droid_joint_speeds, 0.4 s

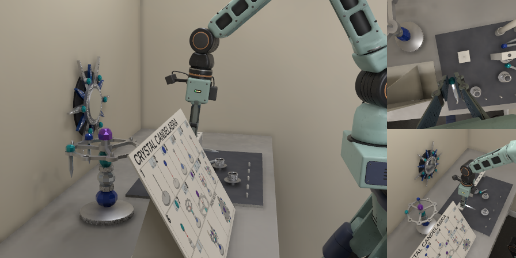R joints -22 27 -23 107 17 44 -16, 525 39 952, 10 3 -99, 11 -99 -2, 18. Torso joints 354. Base. Camera 338 1184 1268, 15 -96 -23, -99 -16 2

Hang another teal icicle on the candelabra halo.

[0.37, -0.23, 0.19, 0.00, 0.43, 0.13, -0.83, 0.91, 0.000, 0.000, 0.000, 0.000]
